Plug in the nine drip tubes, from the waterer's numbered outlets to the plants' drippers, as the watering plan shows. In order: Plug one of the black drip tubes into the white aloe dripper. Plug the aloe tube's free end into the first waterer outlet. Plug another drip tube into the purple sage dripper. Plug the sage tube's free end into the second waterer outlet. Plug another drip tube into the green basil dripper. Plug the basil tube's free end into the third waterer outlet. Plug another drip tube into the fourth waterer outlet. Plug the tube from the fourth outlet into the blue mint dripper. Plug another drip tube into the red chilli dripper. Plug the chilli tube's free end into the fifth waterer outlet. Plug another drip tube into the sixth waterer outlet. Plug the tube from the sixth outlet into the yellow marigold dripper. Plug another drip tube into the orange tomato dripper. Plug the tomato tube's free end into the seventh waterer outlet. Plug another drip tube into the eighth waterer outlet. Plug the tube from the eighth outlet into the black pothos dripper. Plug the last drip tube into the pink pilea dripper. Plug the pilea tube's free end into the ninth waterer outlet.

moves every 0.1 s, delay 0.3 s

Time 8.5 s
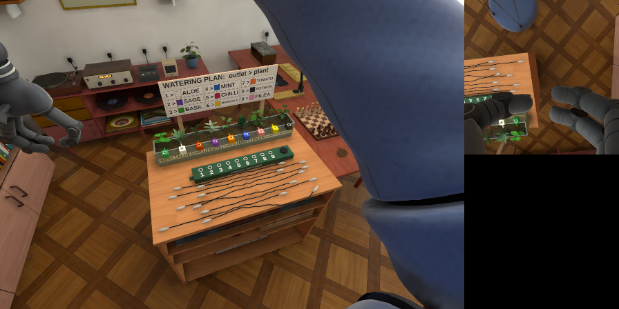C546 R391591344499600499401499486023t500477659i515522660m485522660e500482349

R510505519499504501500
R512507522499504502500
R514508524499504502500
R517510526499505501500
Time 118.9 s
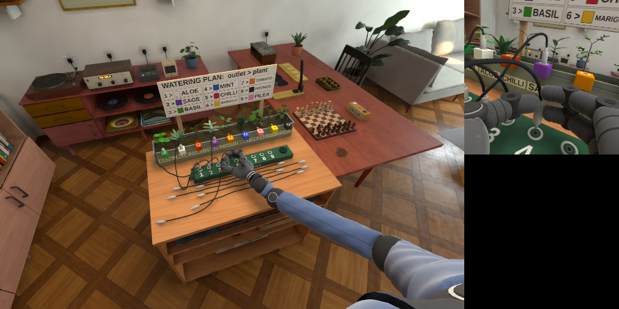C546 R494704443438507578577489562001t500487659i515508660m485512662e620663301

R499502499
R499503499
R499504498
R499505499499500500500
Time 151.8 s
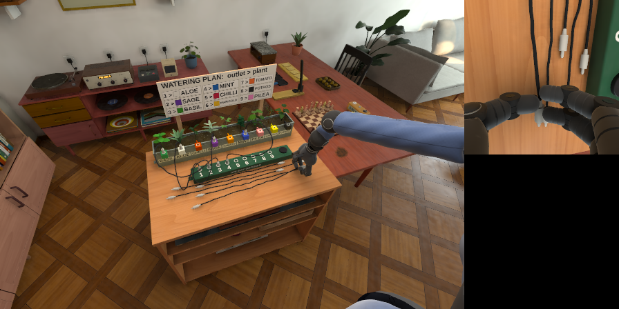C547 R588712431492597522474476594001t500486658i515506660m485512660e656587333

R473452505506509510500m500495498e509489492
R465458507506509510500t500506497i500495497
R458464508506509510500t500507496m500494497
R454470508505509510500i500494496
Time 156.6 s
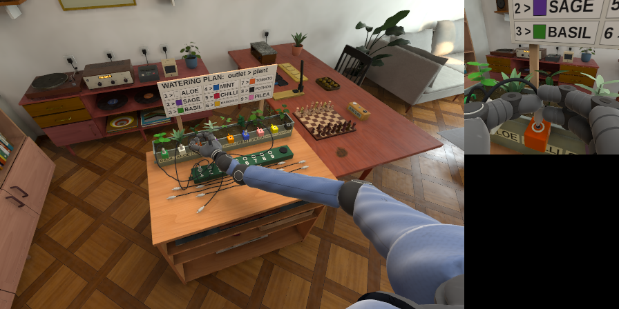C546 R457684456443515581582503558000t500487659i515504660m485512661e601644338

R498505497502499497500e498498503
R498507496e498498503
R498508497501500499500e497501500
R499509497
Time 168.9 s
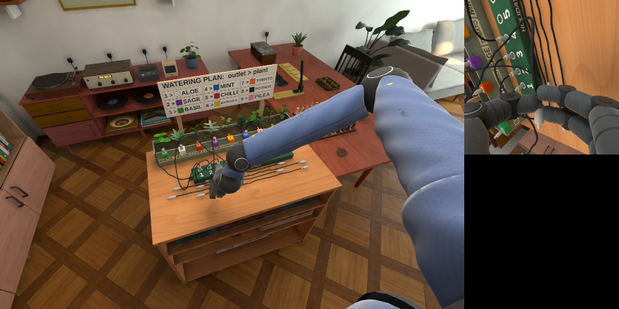C546 R481691390473578557484555418000t500486659i515503660m485512660e600571374

R498499498487542531500
R498499498487543531500e518537480
R498499498486542531500
R498498499486542531500e515535479
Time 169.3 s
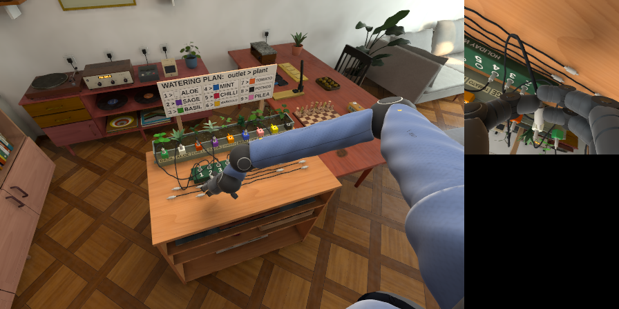C546 R481691390473578557420515441000t500486659i515503660m485512660e610588367

R499499499486542531500
R498498498486542531500e511535477
R498498498486542531500
R498498499487542531500
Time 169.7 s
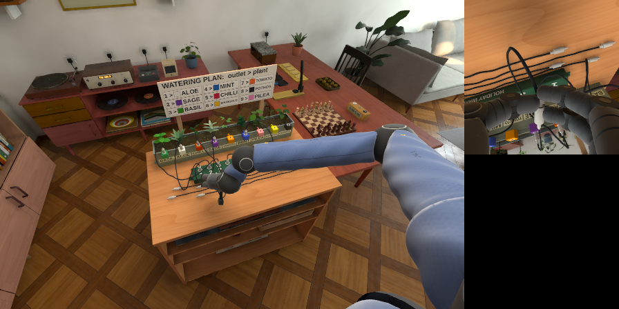C546 R481692390473578557406467501000t500486659i515503660m485512660e616604358

R499499498487542531500e507535472
R499499498486543531500
R498498499486543531500e502535472
R498499499486542531500
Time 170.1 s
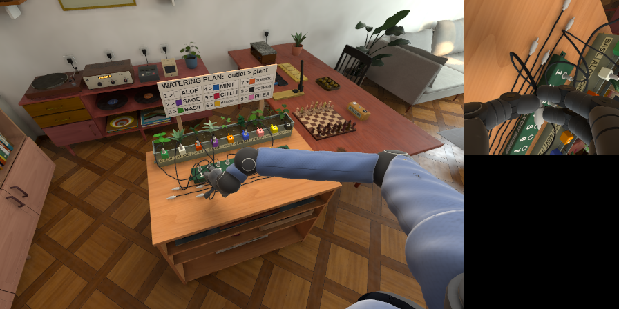C546 R481692390473578557449438560000t500486659i515503660m485512660e618620348

R498498499487542531500e499535468
R498499498488540529500
R501499501495527521500
R504500504502513512500
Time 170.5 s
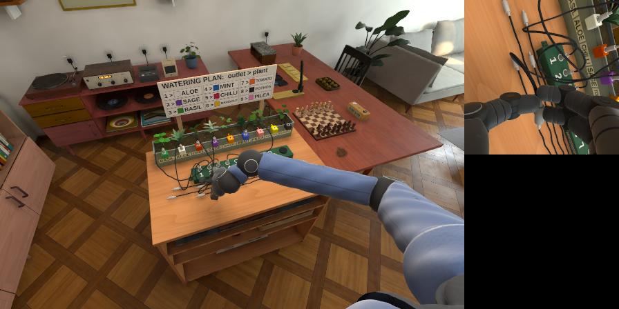C546 R481692391473578557523448582000t500486659i515503660m485512660e618636336

R507500507506506508500
R509501509507504507500
R514502515508504508500
R518502520508504508500e530471503
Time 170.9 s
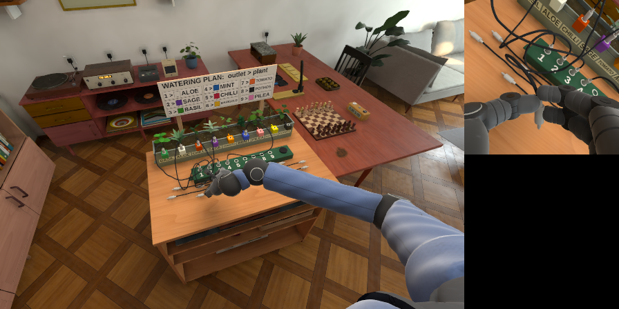C546 R482692392472574561562465570000t500486659i515503660m485512660e621645326

R521503523508504508500e525483495
R525505529509505511500e521500480
R530507535511506513500
R534507540512507515500
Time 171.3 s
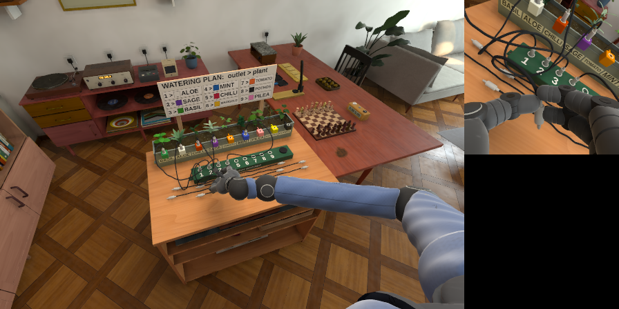C546 R488693400469565570571467562000t500486659i515503660m485512660e632635326

R535508543513506515500
R531509544513506515500e505507488
R526508546513506516500e497509493
R515509546512505516500e485516497
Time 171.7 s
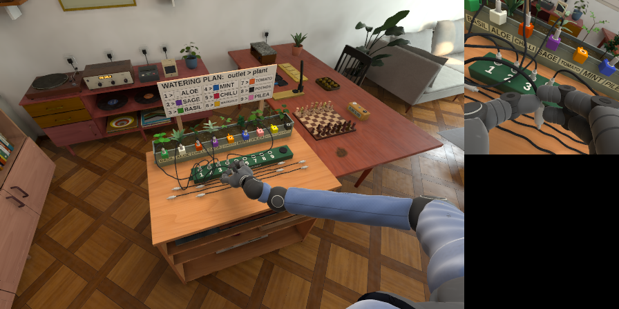C546 R501696416465548580582474551000t500486659i515503660m485512660e640636319

R502509544512504516500e473524500
R493509537512503517500e464529502
R489509529512503517500e461530501
R491508518509502513500
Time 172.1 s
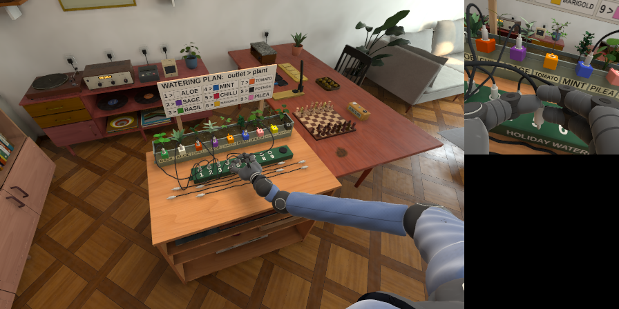C546 R510700436463526589590487541000t500486659i515503659m485512660e638640315

R493506509506502508500
R497503504504501504500
Rt500514491i500490494m500487493
Rt500511494i500493496m500490495
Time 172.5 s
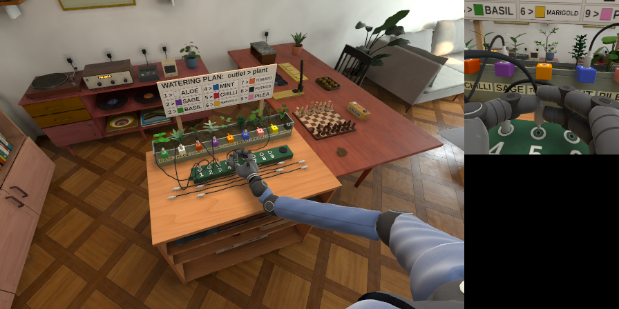C546 R507704447462506592593502538000t500486659i515503659m485512660e625651315

Rt500508496i500495498m500492497
Ri500495497
hold
R499498499
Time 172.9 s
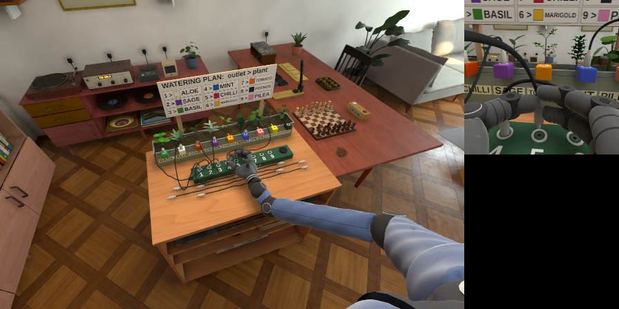C546 R507704448463503593593503537000t500486659i515503660m485512660e621653315

hold
hold
R500498497
R501498496
R501500497
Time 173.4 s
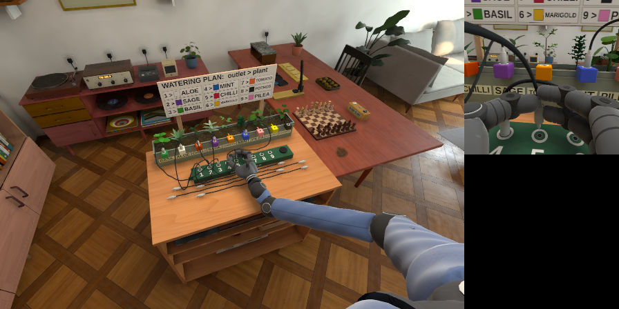C546 R507704448463503593593503537000t500485659i515503660m485512661e621653315

R500502498
R499503499
R499503499
R499503499
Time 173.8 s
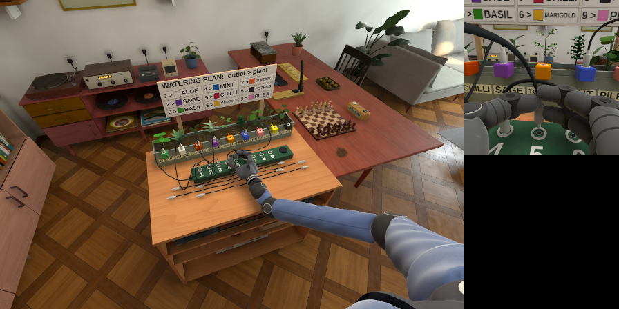C546 R507705447463503593593503537000t500485659i515503660m485512661e621653314

R499503499
R499503499
R500504499
R500505499
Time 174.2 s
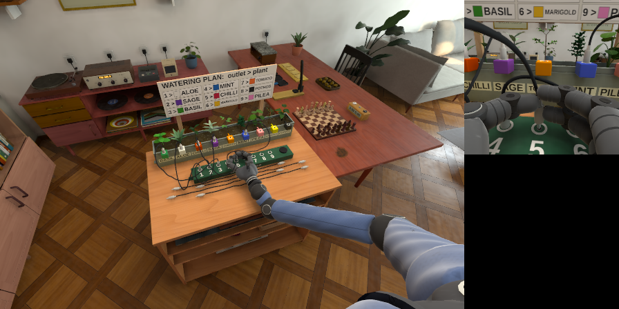C546 R507707447463503593593503537000t500485659i515503660m485512661e621654314

R499506499t500510494i500493496m500490495
R499507499t500512493i500492495m500489494
R500508499t500513492i500491494m500488493
R500508498499500499500t500515491i500490494m500487493e497500502
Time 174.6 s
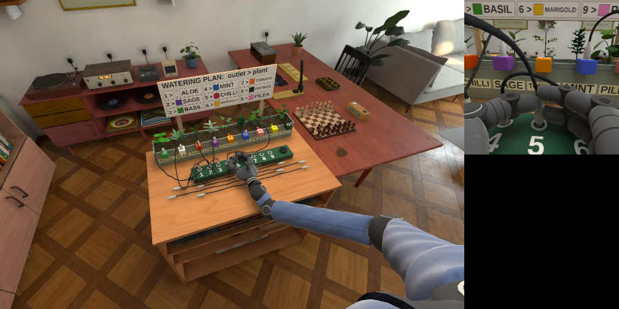C546 R507709447463502593593503537000t500485660i515503660m485512661e620655314

R499505499t500516490i500489493m500486492
Rt500517489i500488492m500485492
hold
hold
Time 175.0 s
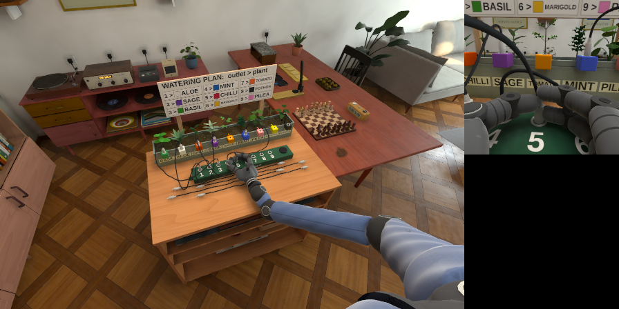C546 R507711447463503593593503537000t500486659i515503660m485511661e618656314

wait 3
R499502498t500514491i500491494m500487493
R500499498t500505495i500502497m500496496
R500498496t500495499i500514500m500506499
R502498492t500491500i500517500m500510499
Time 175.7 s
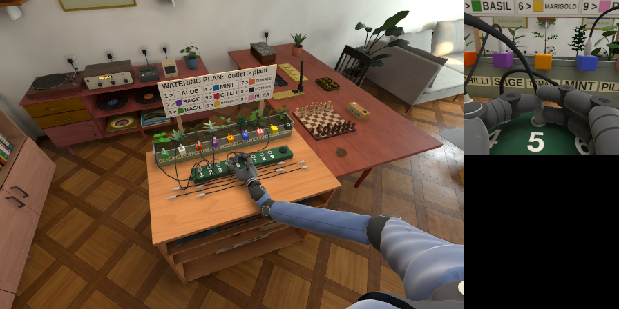C546 R507711448463503593593503537000t500486659i515503660m485511661e619656315

R506495486499500497500t500491500i500518501m500511500
R512492483498500493500t500494500i500510501m500507500
R520488483496499488500t500498499i500504500m500502500e534477500
R526486485495499484500e541468502
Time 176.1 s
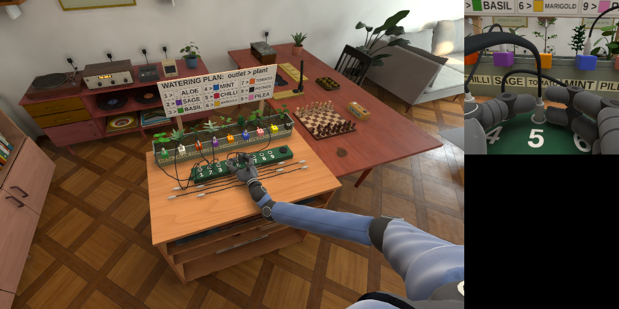C546 R508710445463504593593503537014t500480659i515516659m485518660e620655313

R531485489494498482500t500501500i500499500e543462503
R532486491493497482500e542460502
R534488493493496482500e540459502
R534489496493496482500e536459502
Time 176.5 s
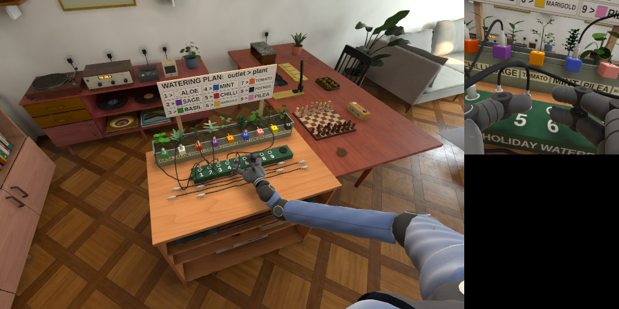C546 R517706439464516592592487538023t500476658i515522660m485522660e633647312

R535491498492495482500e533459502
R535492499492495483500e530459502
R536493500492494483500
R536494501492493483500
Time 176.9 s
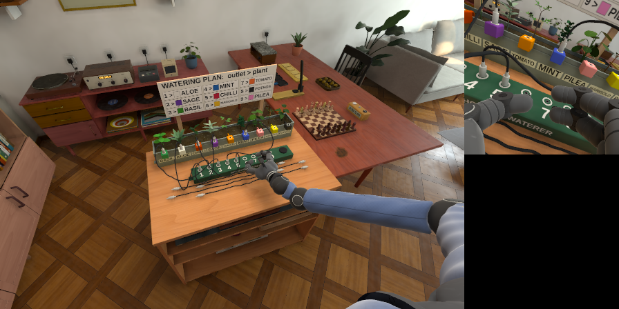C546 R532702437467534588584468544022t500477658i515521660m485522660e649631313

R536495501492493483500
R536495501491493483500
R535495502491492484500e514467505
R535495503491491485500e511469506
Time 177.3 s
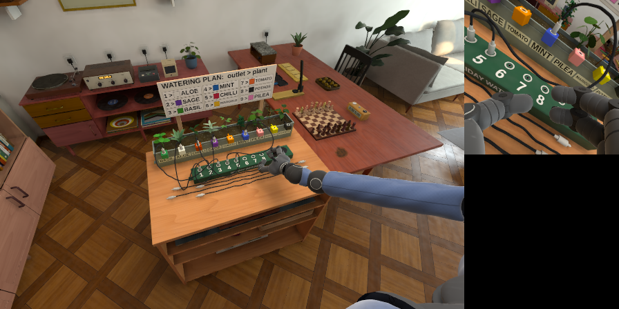C546 R547701437470551580570454555022t500477658i515521660m485521660e660615313

R536496503491491485500e509472506
R536497502490490485500
R535498502490490485500
R534498503490490486500
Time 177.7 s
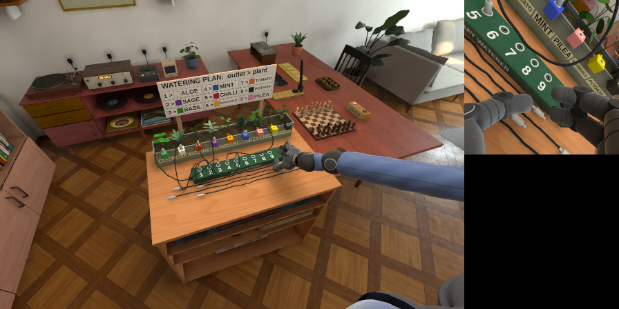C546 R562700437475566570551447568022t500477658i515521660m485521660e667602314

R535500503490489487500
R534502503490489487500
R533506503489489487500e493489516
R531510503489488488500
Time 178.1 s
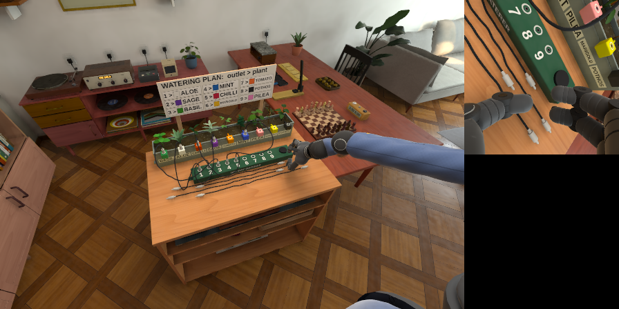C546 R578700438480579557529449581022t500477658i515521660m485521660e669593316

R525517503489488489500
R517524502489487489500
R508525502489487489500
R502524501489487490500
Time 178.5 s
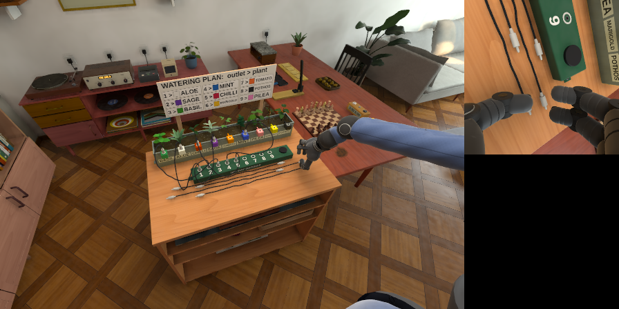C546 R593704439487590542506458591022t500477658i515521660m485521660e667588321

R498519501489487491500
R498515501489488491500
R498508500492491493500e473501526
R498504500495494496500
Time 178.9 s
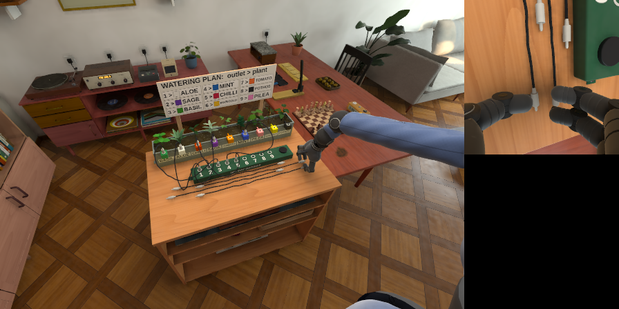C546 R597716439493596525482474595022t500477658i515521660m485521660e658590331

hold
R499500498499499499500
hold
hold
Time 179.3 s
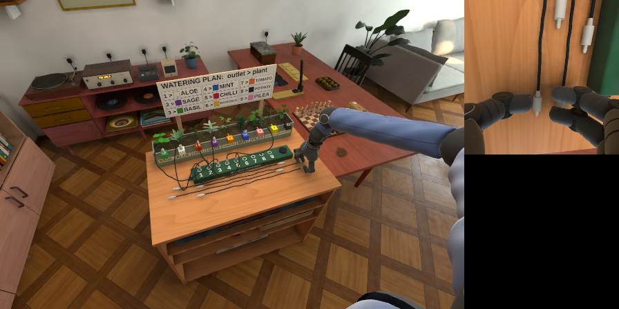C547 R597720440498599515469485594022t500477658i515521660m485521660e649591340

R499503500
R499507499
R499511498
R499512499t500504500i500496500m500496500
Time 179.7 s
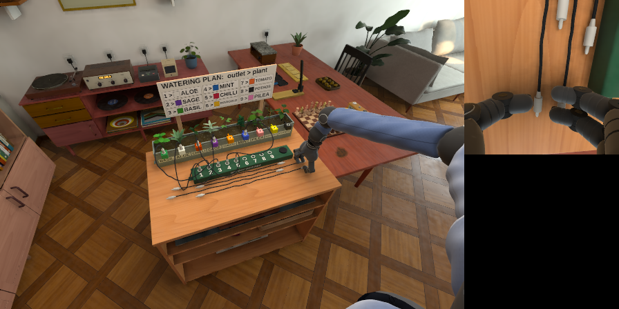C547 R596721440499599514469486594022t500477658i515521660m485521660e648591341

R499509499t500505500i500495500
R499505499m500495500
R500503499500501500500t500503500i500495500m500495500
R499502499t500503500i500495500m500496500
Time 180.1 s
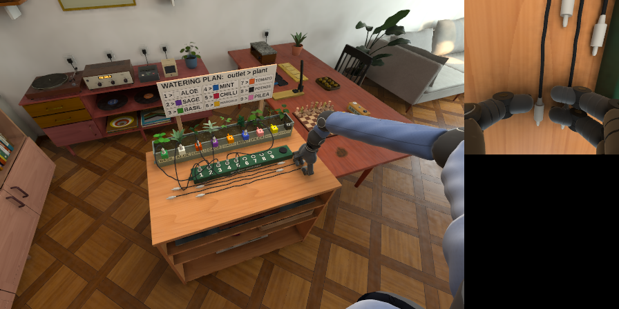C547 R596726440499599514469486594019t500479658i515520660m485520660e646594341

Ri500495500m500496500
Rt500503500i500495500m500496500
Rt500503500i500495500m500496500
Rt500499500i500495500m500499500
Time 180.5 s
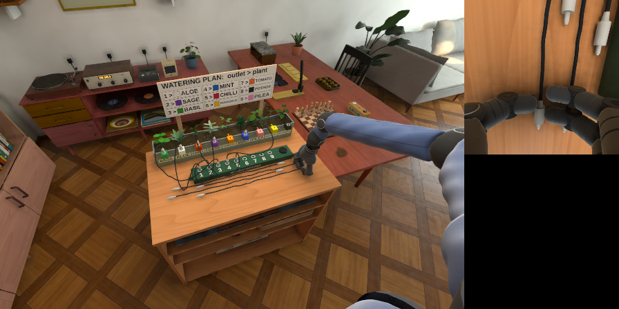C546 R596727440499599514469486594008t500483658i515514660m485514659e645595342

Rt500502499i500498499m500498500
Rt500503499
Ri500499499
Rm500498499
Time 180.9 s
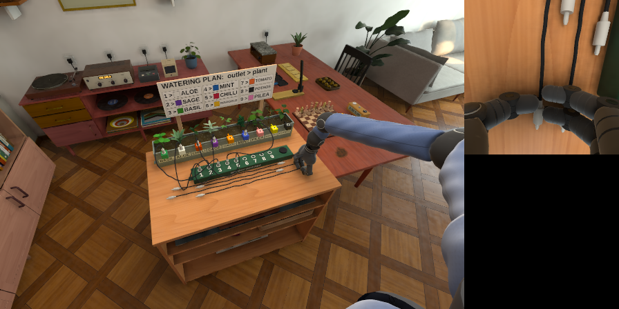C546 R596727440499599515469486594003t500485658i515509660m485512659e645595342

Rm500497499
hold
R499498498
R499494498
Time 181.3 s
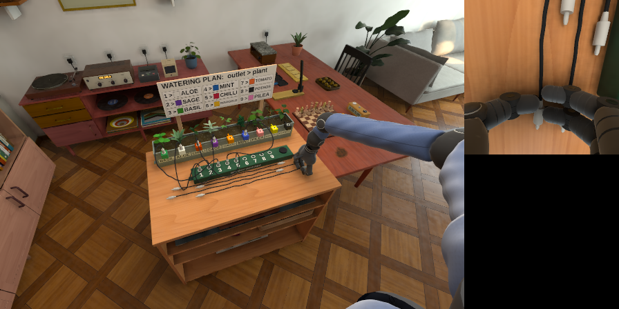C546 R596727440499599515470486594002t500486658i515509660m485512659e645595342

R499488498
R500484499t500503499i500498499
R500488499m500497499
Rt500504498i500497499
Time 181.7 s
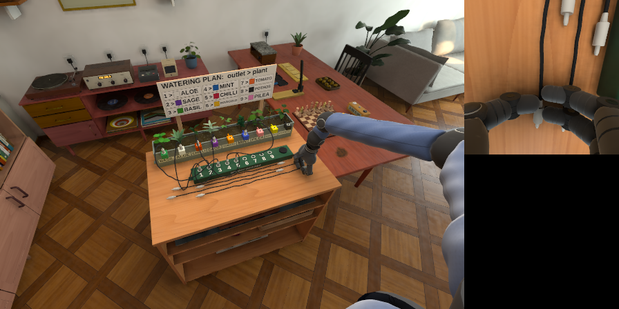C547 R596726440499599514469486594002t500486658i515509660m485512660e646595341

Rm500496499
Rt500505497m500495498
R499497499i500497498
R499494498502502502500t500506497i500496498m500494498
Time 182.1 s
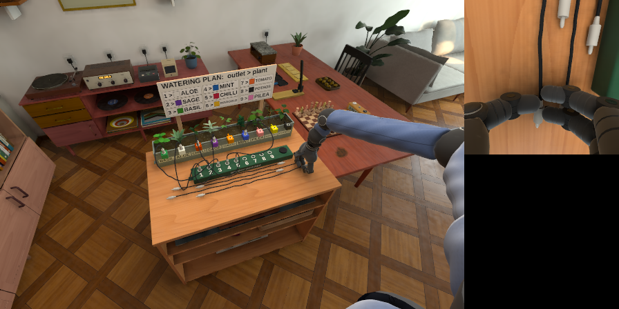C546 R596723440499599514469486594001t500487658i515508660m485512660e647593341

R499490498504504504500
R500483496507507507500t500507496i500496498m500493497
R498476495509510511500t500508496i500495498e530494472
R495467492510512513500t500508495i500495497m500492496e534490467
